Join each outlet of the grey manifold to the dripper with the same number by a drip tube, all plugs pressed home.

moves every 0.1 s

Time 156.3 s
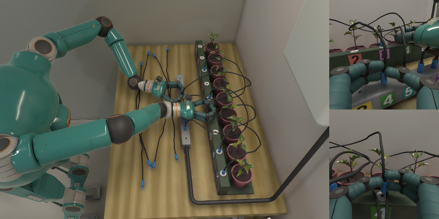C551 R551723430600503503503486401003t500490629i512508629m488511631e464677376 L520734460595504470470512405002t500510628i512492630m488489631e427691529

Lt500485490
R499507500
R500502500
R499498500
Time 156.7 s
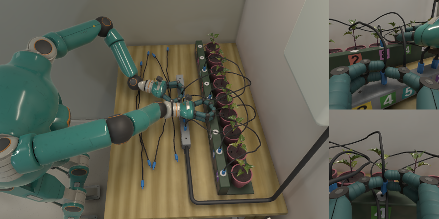C551 R551723430600503503504486401003t500490629i512508629m488511631e464676375 L520734460595504470470512405002t500510628i512492630m488489631e427691529

R497498501
R497500502
R499503502
R501505501
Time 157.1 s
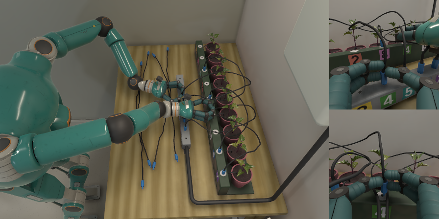C551 R550722430600503503503486401002t500490629i512508629m488511631e464676375 L520734460595505470470512405002t500510628i512492630m488489631e427691529

R502506501
R501507501
R499511501
R498513501
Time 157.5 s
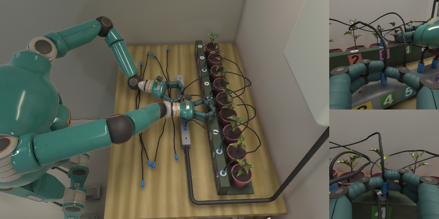C551 R550723430600502503503486401003t500490629i512508630m488511631e464677376 L520734460595505470470512405002t500510628i512492630m488489631e427691529

R498513501
hold
hold
R499505500
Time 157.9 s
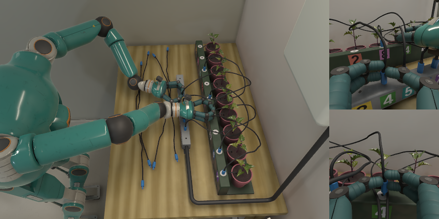C551 R550723430600502503503486401003t500490629i512508630m488511631e464677376 L520734460595504470470512405002t500510628i512492630m488489631e427691529

R500499500
R501498501
R501499502
R500502502
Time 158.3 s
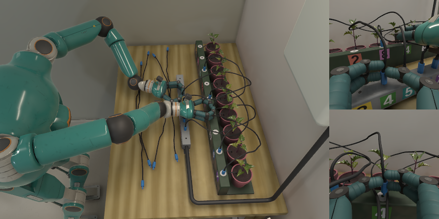C551 R550722430600503503504486401002t500490629i512508630m488511631e464676375 L520734460595505470470512405002t500510628i512492630m488489631e427691529

R500504501
R502504501
R502504501
R500504502
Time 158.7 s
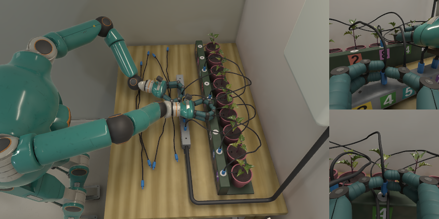C551 R551723431600503503503486401002t500490629i512508630m488511631e464677376 L520734460595505470470512405002t500510628i512492630m488489631e427691529

R498504502
R497505501
R497505499
R499505498
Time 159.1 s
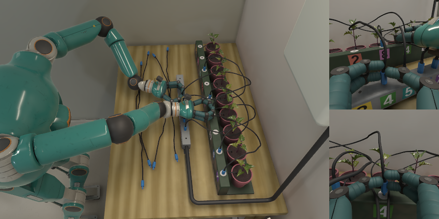C551 R550723431600503503504486401002t500490629i512508629m488511631e464677376 L520734460595505470470512405002t500510628i512492630m488489631e427691529

R501505498
R502508499
R501511501
R500511501
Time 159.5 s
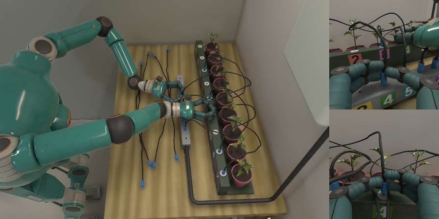C551 R550723431600503503503486401002t500490629i512508630m488511631e464678376 L520734460595505470470512405002t500510628i512492630m488489631e427691529

hold
hold
hold
R501510499499500501500 L499509502
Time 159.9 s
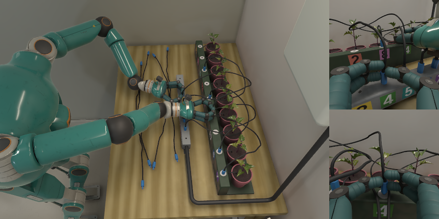C551 R550724431600504503504487401002t500490629i512508630m488511631e464678376 L520734460595504470470512405002t500510628i512492630m488489631e427691529

R501513499499500504500 L498512502
R501516499 L498516502
R500520499 L499520502
R500521499 L500519502
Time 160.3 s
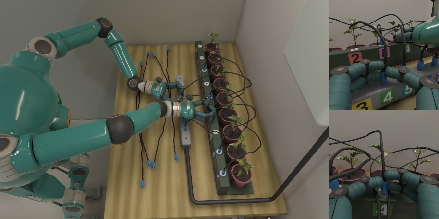C551 R551725431600507503504486401002t500490629i512508630m488511631e464678376 L519735460595504470470512405002t500510629i512492630m488489632e427693528

R500520499 L499519502501500502500
L499520502
R500518500 L499518502
R500511500 L499512502
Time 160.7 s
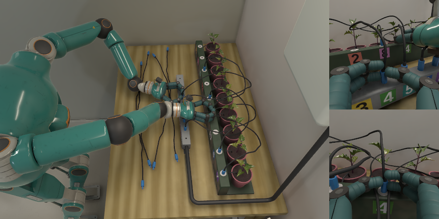C551 R550726431600508503504486401003t500490629i512508630m488511631e464678376 L519735460595503470470513405002t500510629i512492630m488489632e427693528

R500505500 L499505502
R500503500 L499504502
hold
hold
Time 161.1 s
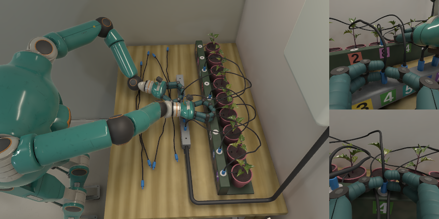C551 R550725431600509503504486401002t500490629i512508630m488511631e464677375 L519735460595505470470512406002t500510629i512492630m488489632e426692529

R500502499t500516489i500488493 L499502501t500484489i500512492m500517490
R500501499t500513491i500491494m500487492 L499500501t500488492i500509494m500514492
Rt500504496i500499498m500496496 Lt500497497i500501498m500505496
R499500500t500494501i500507501m500504499 L498500502t500506500i500493500m500496498
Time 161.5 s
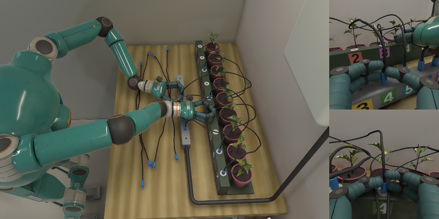C551 R550725431600509503505486401003t500490629i512509630m488511631e464677375 L519735460595505470470512405003t500510629i512491630m488489632e426692529

R493500500t500492501i500508501m500506500 L493499503t500508501i500492501m500494499
R487496500t500492502i500508501m500506500e500491500 L487499504t500508501i500492500m500493499
R487485499500500499500t500496500i500505500e500480498 L488498504t500504500i500495500m500496500
R491472499500499500500t500499500i500502500m500502500e501473491 L491496503t500501500i500498500m500499500
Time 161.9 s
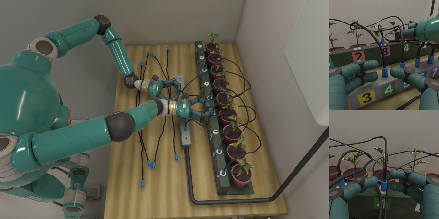C551 R546720430600508504505486401019t500481630i512518631m488517631e464672374 L515733462595505470470512405019t500519629i512482630m488483630e424691531

R494465498502491502500e503462475 L493495503501504503500
R493469497504482506500i500499500e504459459 L493497504502508506500i500501500
R493471495505477508500 L494494505503510507500
R492473495505475508500 L494494506504511508500
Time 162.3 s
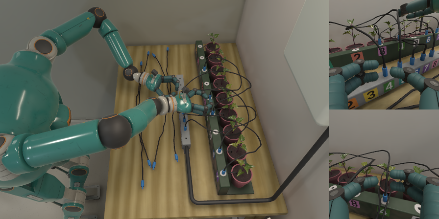C551 R544708430596514526527492404018t500482630i512517631m488517631e465655359 L512731463591512461460512409018t500518629i512483631m488483630e419684535

R490477495503474508500 L493496507504511508500
R490477495502473506500 L493494508504510508500
R488477494502472505500 L493492510505509509500
R486479492501472504500 L493490512506508510500
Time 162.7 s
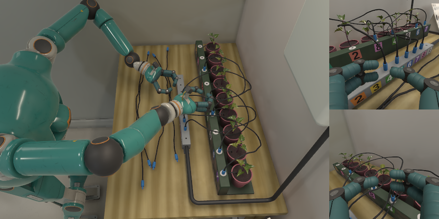C551 R537696428573522565567501426018t500482630i512517631m488517631e463648336 L508728467581529449444512418018t500518629i512483630m488483630e413675539

R483480490499473502500 L493490516506507511500
R481483488497473501500 L492489520507506512500
R477487484494473499500 L491487526508505513500
R474491478491474496500 L491484532508503514500
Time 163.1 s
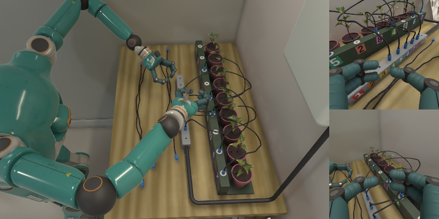C551 R527690423541527587591497458018t500482630i512517631m488517631e459659315 L504723477569549447435510425018t500518629i512483630m488483630e405664541

R469497473488477494500m500499500 L491483542509500516500
R464504471485480494500e486497476 L492483551510497518500
R462512469481484494500 L492485557510496519500
R463519467478488495500 L491489560510496518500
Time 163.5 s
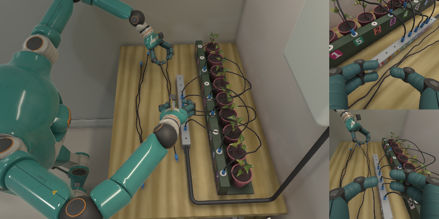C551 R512692412522543587597484484018t500482630i512517631m488517631e453659303 L501717497557569456436505423018t500518629i512483630m488483630e398655541

R466525465476492497500 L490492560510496517500
R468530464475495498500 L488496559509498517500
R471534464474497500500 L486501556509501517500
R475536465473499502500 L484507553510503517500e514498495
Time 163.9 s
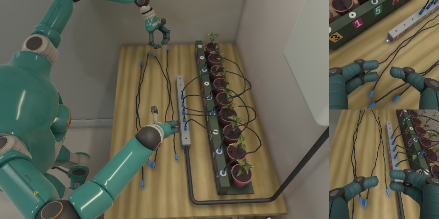C551 R496707394516575564598478501018t500482630i512517631m488517631e445649297 L494716526536588470437499422018t500518629i512483630m488483630e398654541

R479538469473501504500e498482507 L482512547511507515500e516497494
R482538472473502505500 L481517541511511514500e517501495
R486537477473503506500 L481523534512515513500
R490538481475504508500 L483527526513518512500
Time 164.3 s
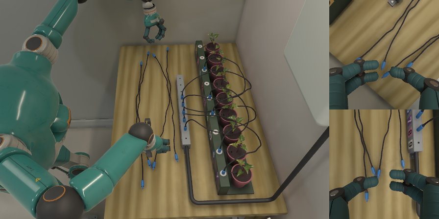C551 R489724381510595528599488505018t500482630i512517631m488517631e446643303 L486724544513598482424498435018t500518629i512483630m488483630e405654539

R494534486478504508500 L486528518513520511500
R496530491481503508500 L490527511512519509500
R498524496485502507500 L494523505510517506500
R499518499489502505500 L496519502508515505500
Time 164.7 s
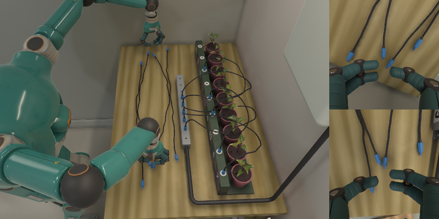C551 R487736377500600503600500502018t500482630i512517631m488517631e455644315 L481735549498600497410497457018t500518629i512483630m488483630e411657537

R499513500492502504500 L498514501506511503500
R499509500495501503500 L500510500505508502500
hold
L500501499
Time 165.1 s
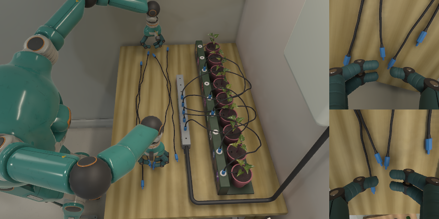C551 R486739377496600496600504501018t500482630i512517631m488517631e458646321 L481738549495600503406497466018t500518629i512483630m488483630e413658536

R500500500500500500500
hold
R501500502500501500500
R502502510500503500500e504499512
R504504520500505500500e507500520
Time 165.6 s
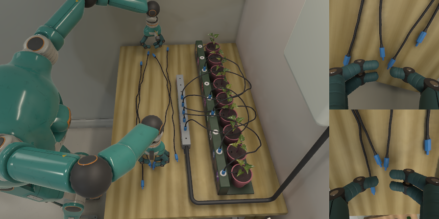C551 R487740379496600496600504498018t500482630i512517631m488517631e458646323 L481738549495600503406497466018t500518629i512483630m488483630e413658536

R505507528499507500500e510505526
R506511529499508500500e511509529
R505516523500507500500e509510524
R502520514500506500500
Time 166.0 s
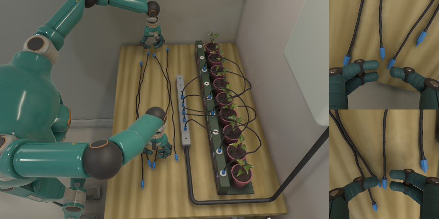C551 R489744390496600495599504488018t500482630i512517631m488517631e463649334 L481738549495600503406497466018t500518629i512483630m488483630e413658536

R501517507
R500515501
R500511500
R501508500
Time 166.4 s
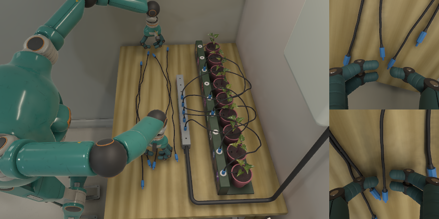C551 R490751392496600496599504485018t500482630i512517631m488517631e465653337 L481738549495600503406497466018t500518629i512483630m488483630e413658536

R507504499500501500500
R514501497
R517500497
R516499498
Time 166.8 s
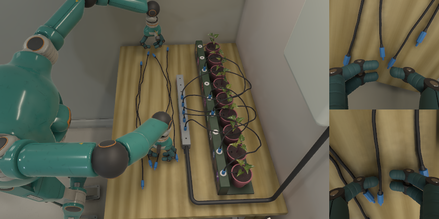C551 R495752391496600496599504484018t500482630i512517631m488517631e465655338 L481738549495600503406497466018t500518629i512483630m488483630e413658536

R508492499
R500485499500499500500
R497480493500496500500
R496480486500493500500e493484484
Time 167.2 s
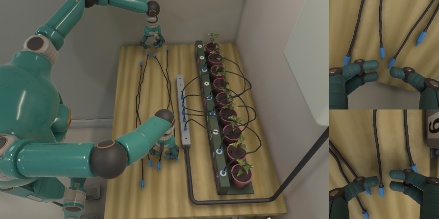C551 R496746389495600495599504487018t500482630i512517631m488517631e464653335 L481738549495600503406497466018t500518629i512483630m488483630e413658536

R496482478500492499500e490483479
R496486474500492500500
R496492475500493501500
R497493481500494500500
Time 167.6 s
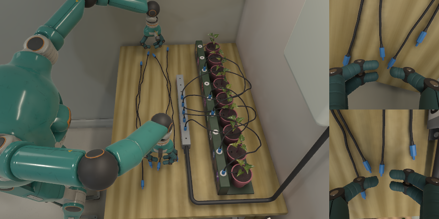C551 R494740379496600496600504499018t500482630i512517631m488517631e460648326 L481738549495600503406497466018t500518629i512483630m488483630e413658536

R498497489
R499499496
hold
hold
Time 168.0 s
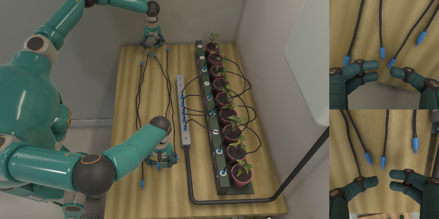C551 R493739376497600495600503501018t500482630i512517631m488517631e459647323 L481738549495600503406497466018t500518629i512483630m488483630e413658536

R500503506 L503503495500501500500
R499506512 L506507489
R498511515500499500500 L507512487500501500500
R498515514 L507516488500501500500
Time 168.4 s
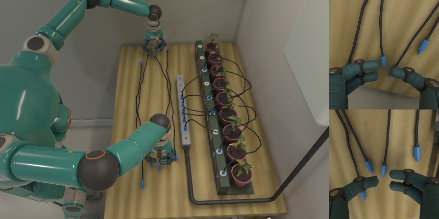C551 R493743381497600495600503502018t500482630i512517631m488517631e461649327 L483742544495600503405497468018t500518629i512483630m488483630e415659535

R499517510 L505516492500501500500
R500516505 L503515496500501500500
R500514502 L500514499e504502497
R501512501e502504504 L499514500
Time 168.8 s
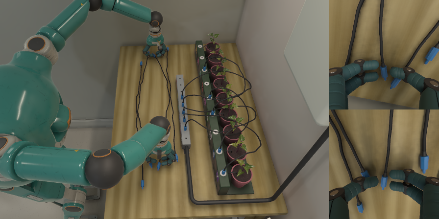C551 R493749383497600495600503502018t500482630i512517631m488517631e463653330 L484748543495600503405496468018t500518629i512483630m488483630e418661534

R505507500500498500500 L500512499
R508501500500497500500 L500510500
R509500500500496500500 L500506500
R509500500500496500500
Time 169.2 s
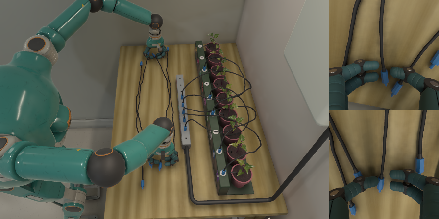C551 R496750383497600495600504507018t500482630i512517631m488517631e464654331 L485751543496600503405497468017t500518629i512484629m488483630e419662534

R505501501 Li500499502
R499503501500499500500
R498506500 Li500498502
R499507500 Li500498503m500499501
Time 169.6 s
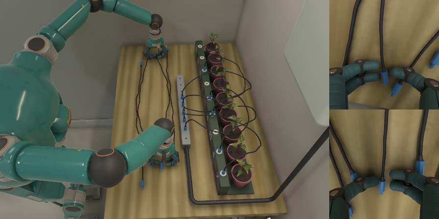C551 R496752383497600495600504508018t500482630i512517631m488517631e464655332 L485751543496600503405497468017t500518629i512484629m488483630e419662534

R500505500
hold
Ri500501501m500501500 Lt500500501i500497503
hold
Ri500502502 Li500497504
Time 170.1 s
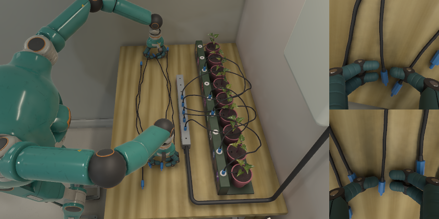C551 R497752383497600495600503508017t500482629i512516629m488516630e464656332 L485751543496600503405497468017t500518629i512484630m488483630e419662534

R498503500500497501500
R497503499500495501500t500504500i500498502m500497501 Lt500496500i500502502m500504501
R497503499t500505500i500496501m500496500 Lt500495500i500504501m500505500
Rm500495500 Li500504501m500505500
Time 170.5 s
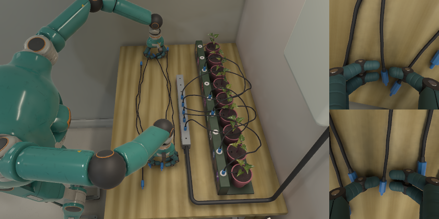C551 R496752383497600496599503513013t500485629i512515630m488515630e464656331 L485751543496600503405497468012t500515630i512485630m488486631e419662534

R498503499t500504500i500496501m500495500 Lt500496500i500504501m500505500
Ri500496501 Lt500499500i500501501m500501500
Rt500501499i500499500m500498499 Lt500495497i500504499m500505498
Rt500508495i500494497m500493496 Lt500489493i500509496m500510495
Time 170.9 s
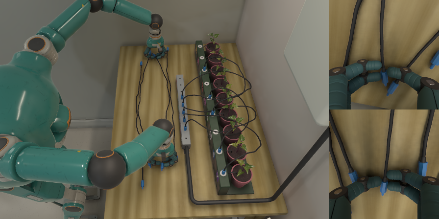C551 R496752383497600496599503513007t500487630i512512630m488512631e464656331 L485751543496600503405497468008t500513630i512488630m488488631e419662534

Rt500513490i500489494m500488493 Lt500485490i500512494m500513493
R499502499500499500500t500514491i500489495m500488494 Lt500487491
R499497500 L498499500t500488493m500512494
R499492500t500511493 L498494500t500490494i500509496m500511495
